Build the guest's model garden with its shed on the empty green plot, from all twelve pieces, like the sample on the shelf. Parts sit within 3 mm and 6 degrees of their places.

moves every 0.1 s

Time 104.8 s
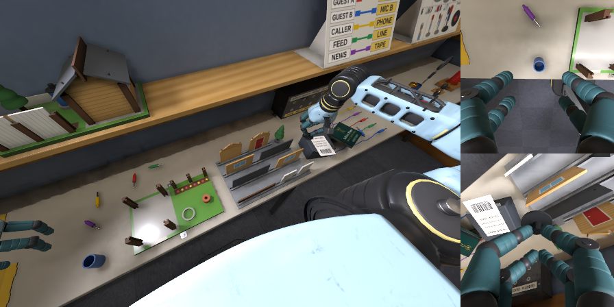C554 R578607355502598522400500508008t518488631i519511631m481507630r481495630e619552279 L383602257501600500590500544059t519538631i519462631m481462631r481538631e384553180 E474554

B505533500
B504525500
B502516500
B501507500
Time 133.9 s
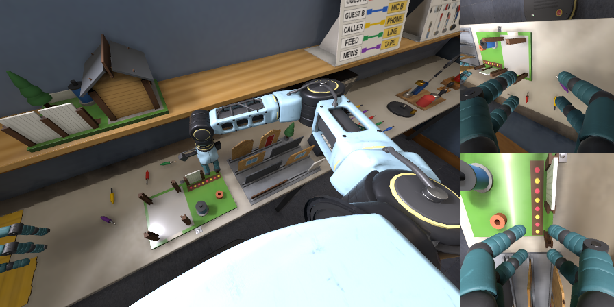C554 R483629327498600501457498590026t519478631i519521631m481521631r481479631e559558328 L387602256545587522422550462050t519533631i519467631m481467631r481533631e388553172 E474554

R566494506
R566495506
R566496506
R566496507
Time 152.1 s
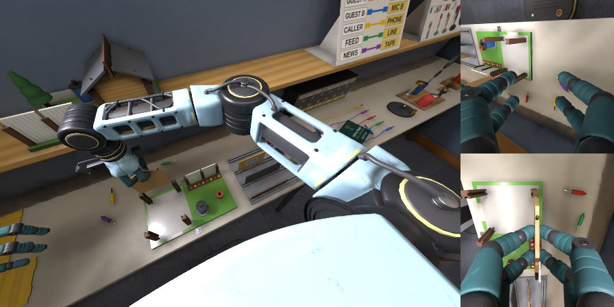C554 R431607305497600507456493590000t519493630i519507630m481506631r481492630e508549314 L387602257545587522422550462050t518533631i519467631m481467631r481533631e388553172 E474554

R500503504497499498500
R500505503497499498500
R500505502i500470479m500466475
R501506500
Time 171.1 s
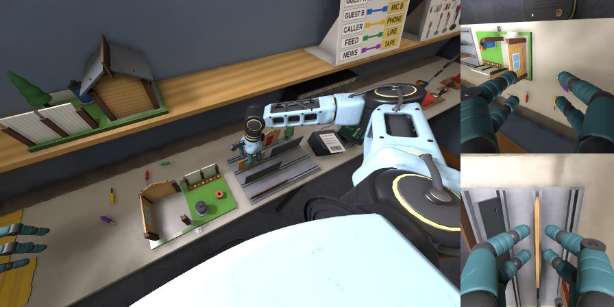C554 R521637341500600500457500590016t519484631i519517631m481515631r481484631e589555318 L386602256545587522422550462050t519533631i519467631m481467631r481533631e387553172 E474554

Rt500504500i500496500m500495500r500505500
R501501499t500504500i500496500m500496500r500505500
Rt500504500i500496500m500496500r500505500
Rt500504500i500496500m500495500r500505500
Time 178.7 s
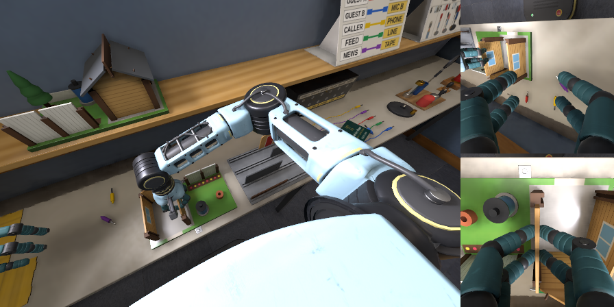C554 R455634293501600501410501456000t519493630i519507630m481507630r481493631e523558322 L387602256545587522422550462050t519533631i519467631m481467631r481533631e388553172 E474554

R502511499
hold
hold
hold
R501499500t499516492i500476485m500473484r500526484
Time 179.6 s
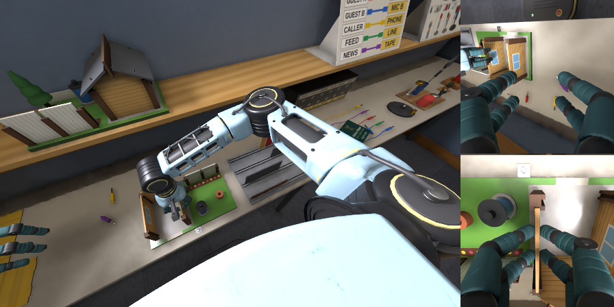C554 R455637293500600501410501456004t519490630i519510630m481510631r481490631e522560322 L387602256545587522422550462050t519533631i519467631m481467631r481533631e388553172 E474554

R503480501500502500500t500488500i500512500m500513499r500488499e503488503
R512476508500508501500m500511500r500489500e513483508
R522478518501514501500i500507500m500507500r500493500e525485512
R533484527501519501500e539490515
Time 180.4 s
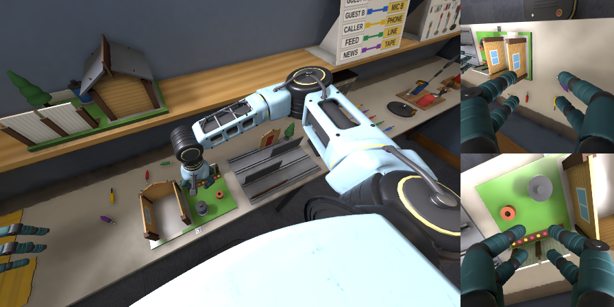C554 R476626310497600502400498492026t519479631i519521631m481520631r481480631e546552329 L387601256545587522422550462050t518533631i519467631m481467631r481533631e388553172 E474554

R552495543501523501500
R553495543501523501500
R553495543501523501500e556493491
R553496542500523500500
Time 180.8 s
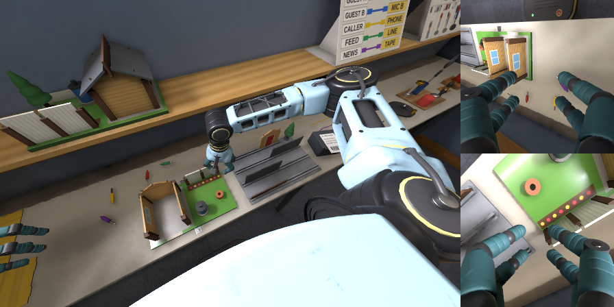C554 R493624325496600504402495520026t519479631i519521631m481520631r481480631e567551327 L387602256545587522422550462050t518533631i519467631m481467631r481533631e388553172 E474554

R552496543500523501500
R553497543500522501500
R553496543501522501500
R553496543501522500500
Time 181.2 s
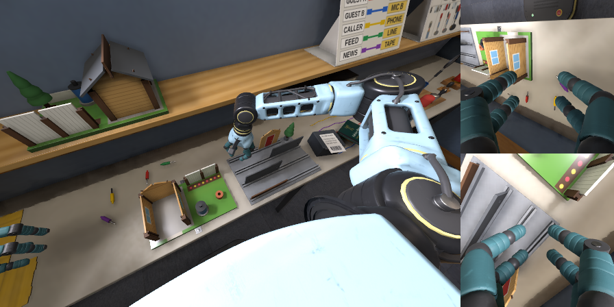C554 R511623341495600504411494546026t519479631i519521631m481520631r481480631e584550321 L386602256545587522422550462050t519533631i519467631m481467631r481533631e387553172 E474554

R552496542501523500500
R552496542501523501500
R552496542501523501500
R552496542501523501500
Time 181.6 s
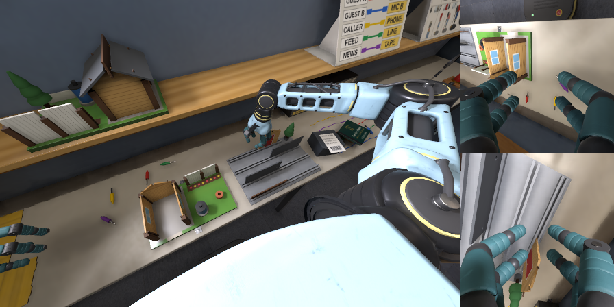C554 R529622356495600506427493568026t519479631i519521631m481520631r481480631e595550314 L386602256545587522422550462050t519533631i519467631m481467631r481533631e387553172 E474554

R551496542501523501500e513498489
R547497540501523501500e510498492
R543498536501522501500e505499496
R532502526501518501500e503500498
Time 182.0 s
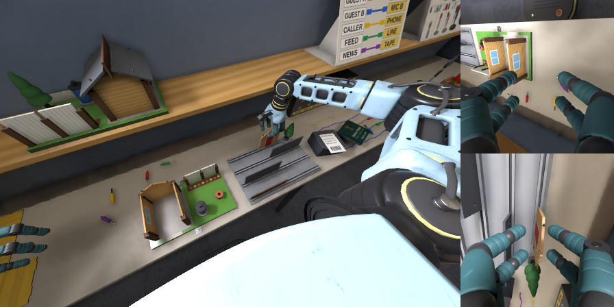C554 R546621369495600507449491585026t519479631i519521631m481520631r481480631e599550310 L386602256545587522422550462050t519533631i519467631m481467631r481533631e387553172 E474554

R521504517501513500500
R510504508501508500500
hold
hold
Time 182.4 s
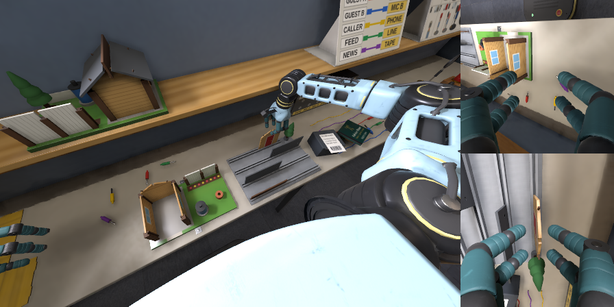C554 R549622373496600508457491590026t519479631i519521631m481520631r481480631e599550310 L386602256545587522422550462050t519533631i519467631m481467631r481533631e387553172 E474554

hold
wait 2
R499499499
hold
hold
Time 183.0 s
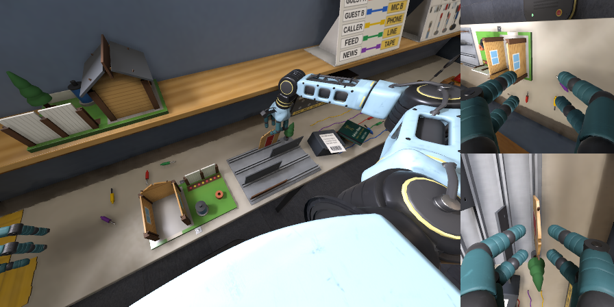C554 R549622373496600509457491590026t519479631i519521631m481520631r481480631e599550310 L386602256545587522422550462050t518533631i519467631m481467631r481533631e387553172 E474554

hold
hold
R500506500t499504500i500496500m500495500r500505500
R500513500
R500518501m500495500r500505500
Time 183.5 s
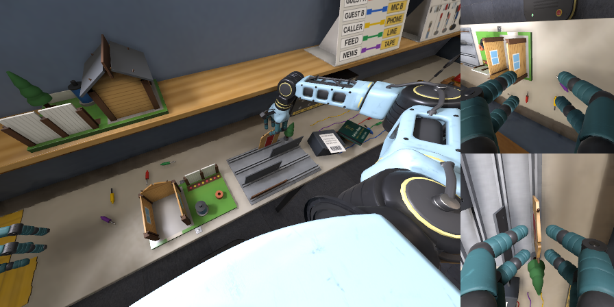C554 R549625373496600508457491590020t518482631i519518631m481517631r481483631e598551311 L386602256545587522422550462050t519533631i519467631m481467631r481533631e387553172 E474554

R500520501t500504500i500496500m500495500r500505500
R500519501m500495500r500505500
R500516500t500504500i500496500m500495500r500505500
R500510499t500504500i500496500m500495500r500505500
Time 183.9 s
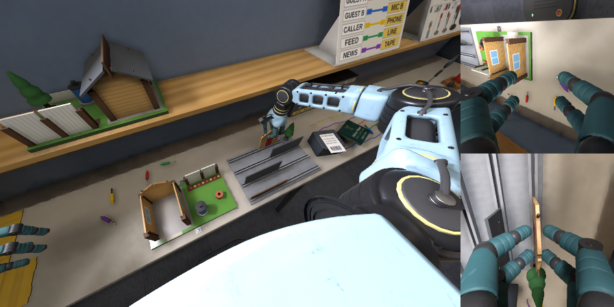C554 R549632373496600508457491590012t518486631i519514631m481511631r481489631e597552312 L386602256545587522422550462050t519533631i519467631m481467631r481533631e387553172 E474554

Rm500495500r500505500
R501501499t500504500i500496500m500495500r500505500
Rt500504501i500496501m500500499r500500499
Rm500500499r500499500
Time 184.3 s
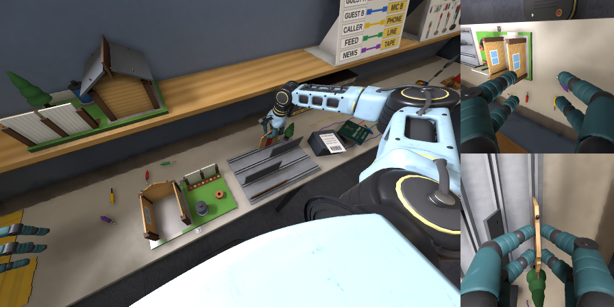C554 R549632373496600509457491590003t518491631i519510631m481510631r481490631e597553312 L386602256545587522422550462050t519533631i519467631m481467631r481533631e387553172 E474554

Rt500504500i500496500
Rt500504498i500493497m500491497r500509497
R501498500t500513493i500480489m500478489r500522489
R501491499t500520487i500469479m500468479r500532479
R499481498t500522486i500467477m500467477r500533477
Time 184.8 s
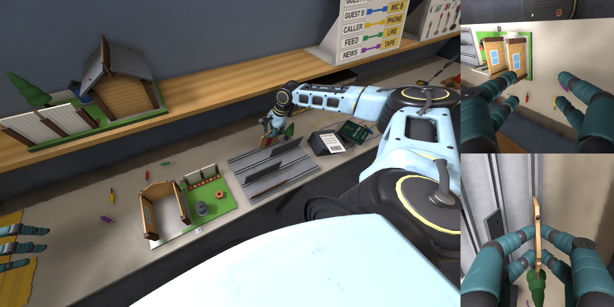C554 R549632373496600508457491590000t518493630i519508631m481508631r481493631e597552312 L386602256545587522422550462050t519533631i519467631m481467631r481533631e387553172 E474554

R494475492t500521487
R487473484t500520488
R475476472
R465481462
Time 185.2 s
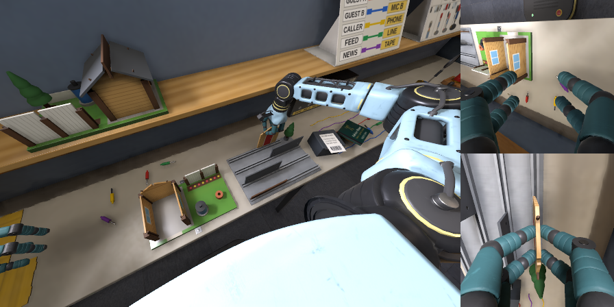C554 R544623369496600509457490590000t518493630i519508630m481508630r481493630e599551310 L386602256545587522422550462050t518533631i519467631m481467631r481533631e387553172 E474554

R458485456
R455487454e492494508 Le499500501
R454488453
R454488453
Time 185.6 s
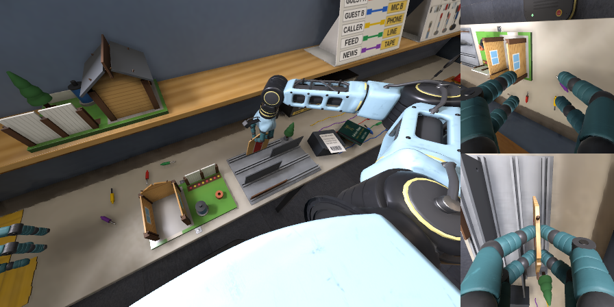C554 R529618354496599509457490590000t518493630i519508630m481508630r481493630e597549312 L386602256545587522422550462050t519533631i519467631m481467631r481533631e387553172 E474554

R454488453
R454488453
R454488453e467494521
R453487454499499500500e464492522
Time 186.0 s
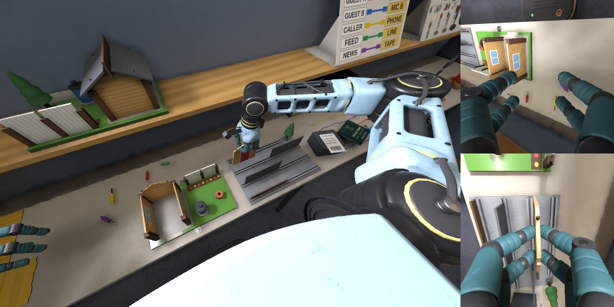C554 R513614338496600509457490590000t518493630i519508630m481508630r481493630e589548318 L386602256545587522422550462050t518533631i519467631m481467631r481533631e387553172 E474554

R454486454e459490521
R454486454e454490520 Le500501500
R454485455499500500500
R454485455
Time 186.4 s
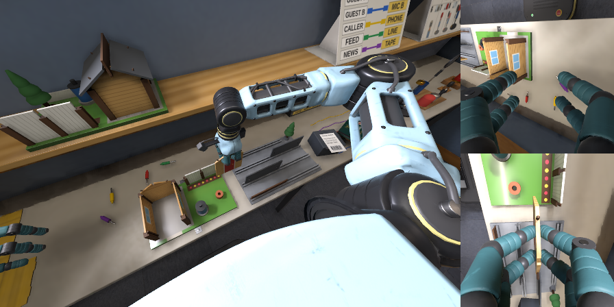C554 R496609322497600509456491590000t518493630i519508630m481508630r481493630e574544325 L387601256545587522422550462050t518533631i519467631m481467631r481533631e388553172 E474554

R454487455
R455487454
R454488454499500501500e438490502
R454488454
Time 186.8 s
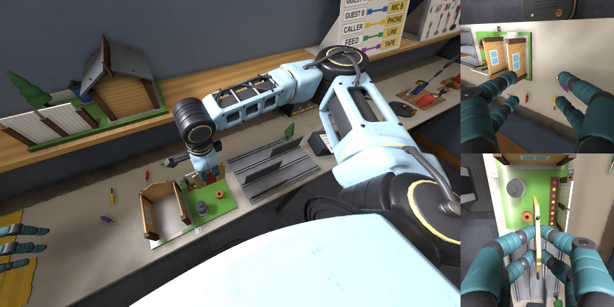C554 R480604307497600508457491590000t518493630i519508630m481508630r481493630e553541329 L387602256545587522422550462050t519533631i519467631m481467631r481533631e388553172 E474554

R455490453
R455491453499500501500
R455494453
R455496453
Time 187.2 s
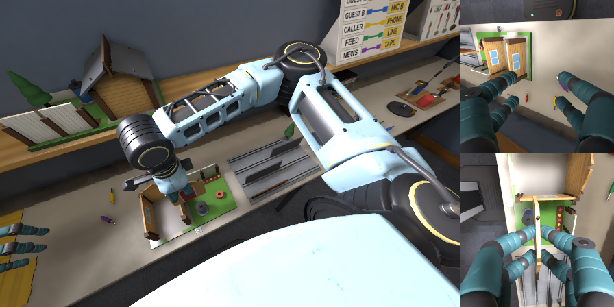C554 R464601291497600508457492590000t518493630i519508630m481508630r481493630e531539325 L387602256545587522422550462050t518533631i519467631m481467631r481533631e388553172 E474554

R455501453499500501500
R458507456e449503472
R468513466
R480516478
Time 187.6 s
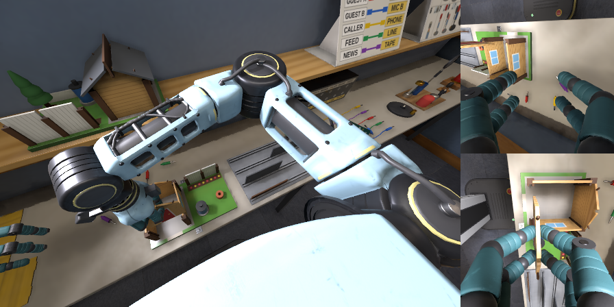C554 R449603276498600507457492590000t518493630i519508630m481508630r481493630e513540316 L387602257545587522422550462050t519533631i519467631m481467631r481533631e388553172 E474554

R491512489
R497506496
R500502499
hold
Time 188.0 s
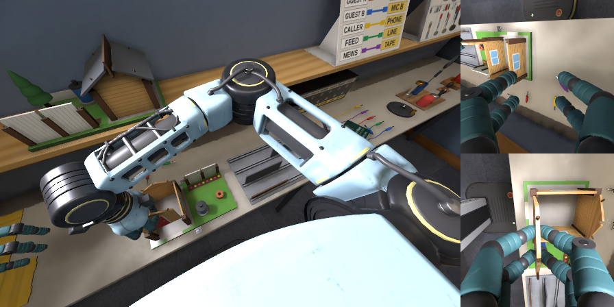C554 R446606273497600507457492590000t518493630i519508630m481508630r481493630e509542314 L387602257545587522422550462050t519533631i519467631m481467631r481533631e388553172 E474554

hold
Rt500519489i500468476m500468478
hold
R502499500
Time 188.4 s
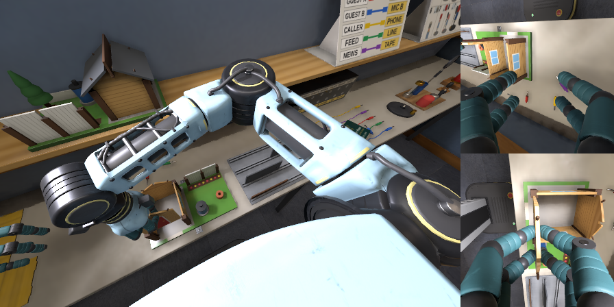C554 R446607273497600507457492590000t518493630i519507630m481508630r481493630e510542314 L387602257545587522422550462050t519533631i519467631m481467631r481533631e388553172 E474554

R503499501
hold
R502500500
hold
hold
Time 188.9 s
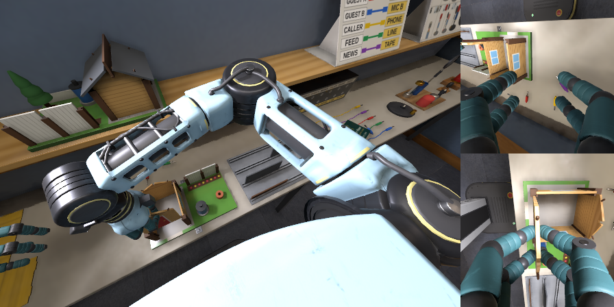C554 R446607273497600507457492590000t518493630i519507630m481508630r481493630e510542314 L387602257545587522422550462050t519533631i519467631m481467631r481533631e388553172 E474554

hold
R500502500500500499500
R499504501499500497500
R499505501
R500505500500500499500
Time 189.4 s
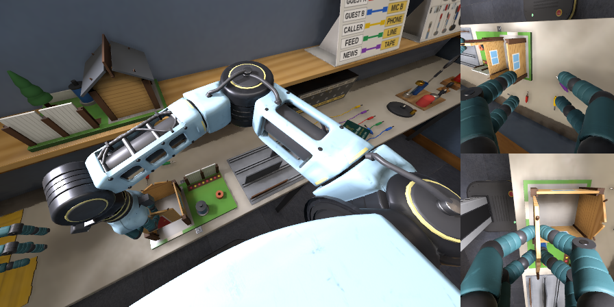C554 R446608274499600506457494590000t518493630i519507630m481508630r481493630e509543314 L387602257545587522422550462050t519533631i519467631m481467631r481533631e388553172 E474554

R501506500
R501506499
hold
hold
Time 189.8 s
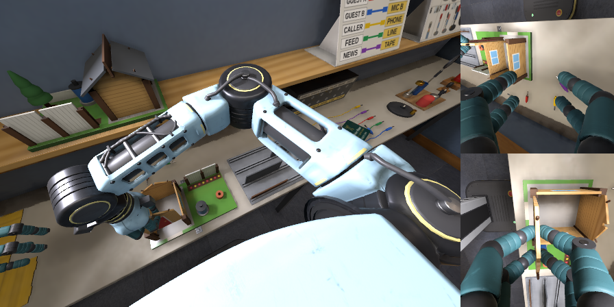C554 R446610274499600507457494590000t518493630i519507630m481508630r481493630e508544313 L387602257545587522422550462050t519533631i519467631m481467631r481533631e388553172 E474554

hold
R502500500
hold
R502501500
R501509500
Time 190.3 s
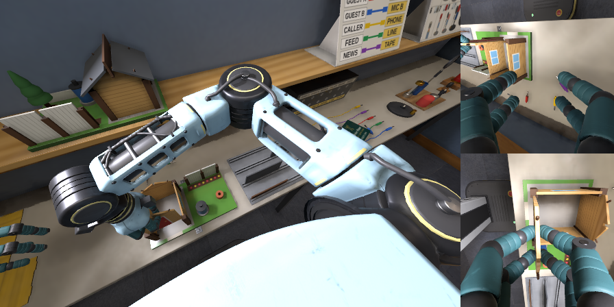C554 R446611274499600507457494590000t518493630i519507630m481508630r481493630e509544313 L387602257545587522422550462050t519533631i519467631m481467631r481533631e388553172 E474554

R501519499
R501529499
R502535499
R502538500
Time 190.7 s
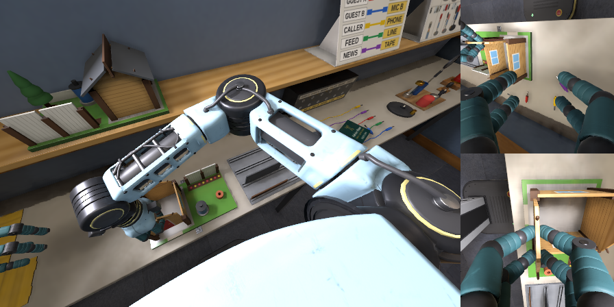C554 R446621274500600507457494590000t518493630i519507630m481508630r481493630e508549313 L387602257545587522422550462050t518533631i519467631m481467631r481533631e388553172 E474554

R502536500e497515497
R501529499
R501520499
R501510500
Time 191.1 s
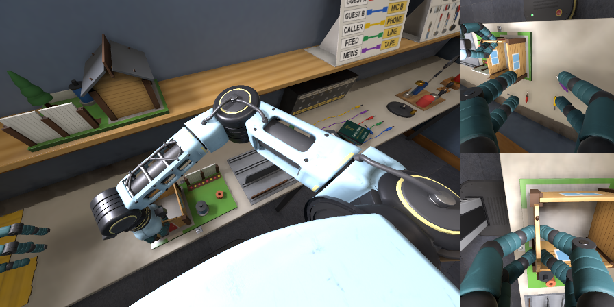C554 R446631274500600507457494590000t518493630i519507630m481508630r481493630e506553312 L387602257545587522422550462050t519533631i519467631m481467631r481533631e388553172 E474554

R502504500
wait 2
Rt500515493i500475484m500475485r500526484
R501498499t500505498i500491496m500491496r500509496
Rt500499500i500501500m500501500r500499500
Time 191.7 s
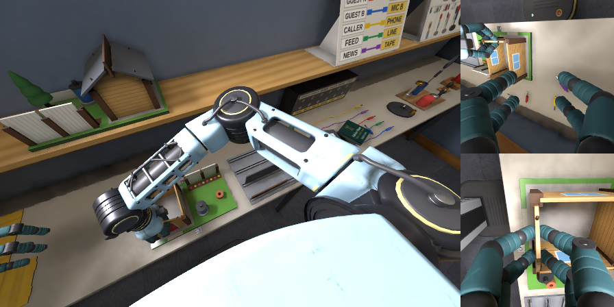C554 R446631274499600507457494590000t518492630i519508630m481508631r481493631e507554312 L387602257545587522422550462050t518533631i519467631m481467631r481533631e388553172 E474554

R501497499t500497500i500503500m500503500r500497500
R502489499t500495500i500504500m500505500r500495500
R504479500t500488500i500512500m500512500r500487500
R516473506499500500500i500510500r500489500
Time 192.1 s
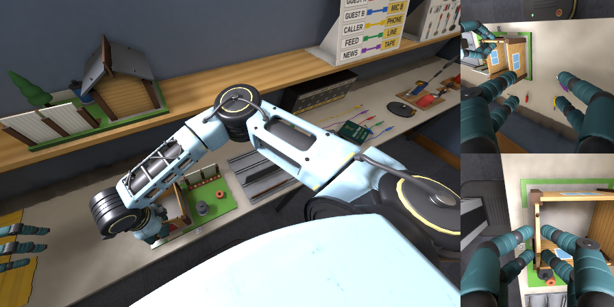C554 R446628274499600507457494590011t518486630i519513631m481514631r481486631e507552312 L387602257545587522422550462050t518533631i519467631m481467631r481533631e388553172 E474554

R530472513m500507500
R544480522t500498501i500503500r500497500e539484527
R552489528499500499500e547487528
R557498532e554491527
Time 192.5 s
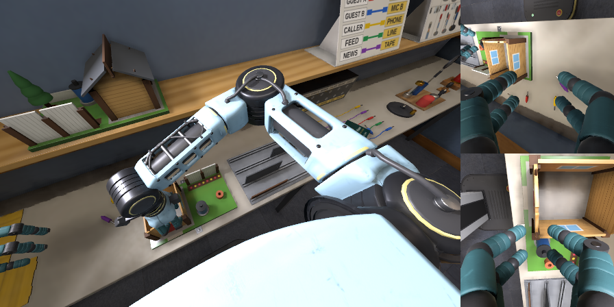C554 R459621280498600506457494590025t518479631i519521631m481521631r481479631e519547321 L387602257545587522422550462050t519533631i519467631m481467631r481533631e388553172 E474554

R557502533498500499500e560494524
R557505534e562495519
R557507534
R557508535
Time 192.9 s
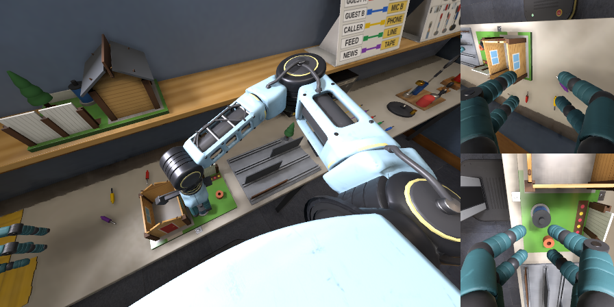C554 R478622292498600504456496590025t518479631i519521631m481521631r481479631e541545328 L387602256545587522422550462050t519533631i519467631m481467631r481533631e388553172 E474554

R557510535499500498500
R556510536
R556509536
R556509535499500499500e568500484
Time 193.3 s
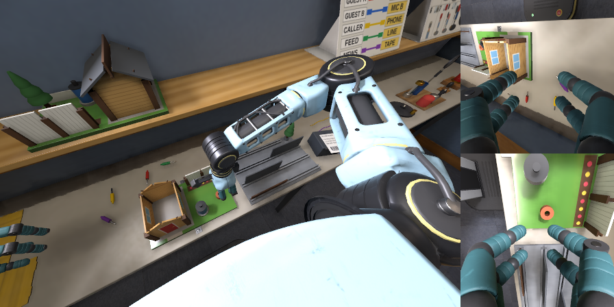C554 R497625304499600503456497590025t518479631i519521631m481521631r481479631e566546328 L387602256545587522422550462050t519533631i519467631m481467631r481533631e388553172 E474554

R557508535e566502477
R557508535499500499500e564504472
R556507535e559506468
R556508534499501499500e550506466
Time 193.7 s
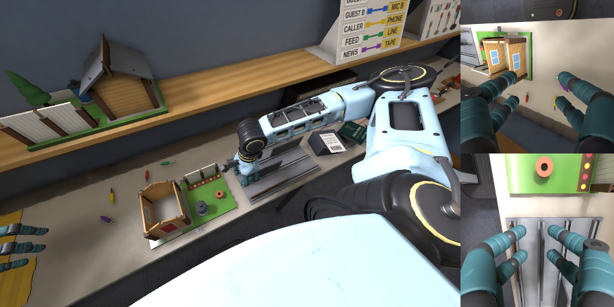C554 R516627317499600501456498590025t518479631i519521631m481521631r481479631e589547318 L386601256545587522422550462050t519533631i519467631m481467631r481533631e387553172 E474554

R553510533
R543512527499500499500
R530514519
R517510510
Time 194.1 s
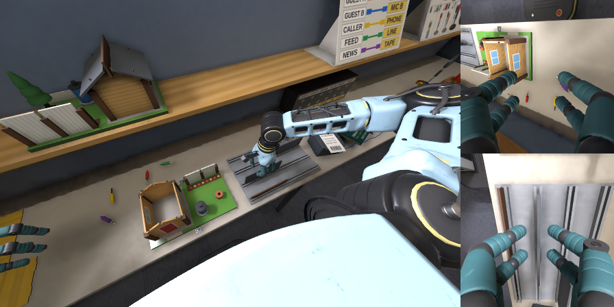C554 R531632327499600500456500590025t518479631i519521631m481521631r481479631e600550309 L386602257545587522422550462050t518533631i519467631m481467631r481533631e387553172 E474554

hold
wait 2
R501500499
hold
hold
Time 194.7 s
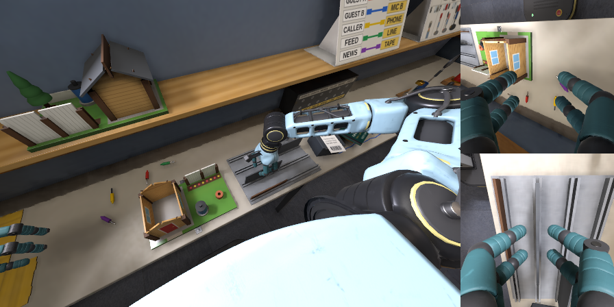C554 R533633328500600500456500590025t518479631i519521631m481521631r481479631e601550308 L386602257545587522422550462050t519533631i519467631m481467631r481533631e387553172 E474554

hold
R500500499
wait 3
R501507500t500506500i500496500m500495500r500505500
R501514500
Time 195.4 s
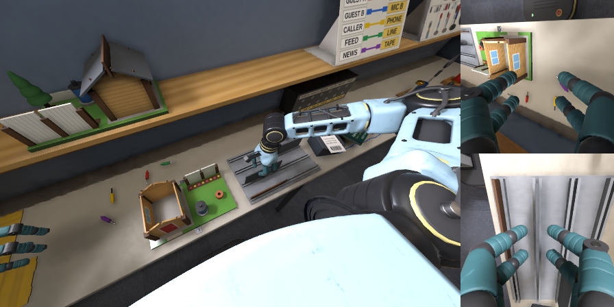C554 R533634328500600500456500590021t518482631i519519631m481519631r481481631e601550308 L386602257545587522422550462050t519533631i519467631m481467631r481533631e387553172 E474554

R501519500t500506499i500496500m500495500r500505500
R501518499t500506499i500496500m500495500r500505500
R501512499t500505500i500496500m500495500r500505500
Rt500504500i500496500m500495500r500505500
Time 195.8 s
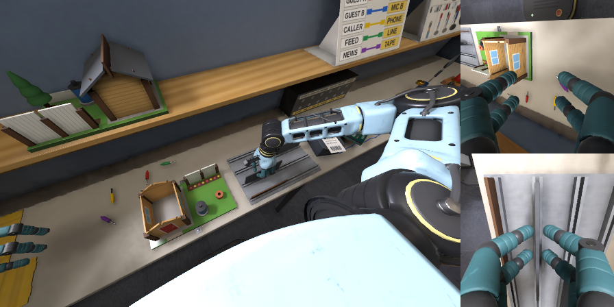C554 R533640328500600500456500590009t518489631i519514631m481513631r481487631e599551310 L386602256545587522422550462050t519533631i519467631m481467631r481533631e387553172 E474554

Rt500504500i500496500m500495500r500505500
Rt500505500i500496500m500495500r500505500
Ri500496500m500495500r500505500
Rt500499500i500496500m500500499r500505500
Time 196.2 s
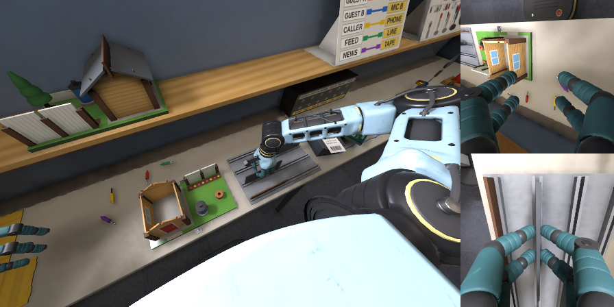C554 R533640328500600500456500590003t518492632i519511631m481510632r481492632e599551310 L386602257545587522422550462050t519533631i519467631m481467631r481533631e387553172 E474554

Rt500502499i500499500m500497499r500502499
Rt500511495i500487494m500484493r500514493
Rt500519490i500475485m500472484r500526484
R500498499t500523486i500467478m500465476r500533477
R500490499r500532477
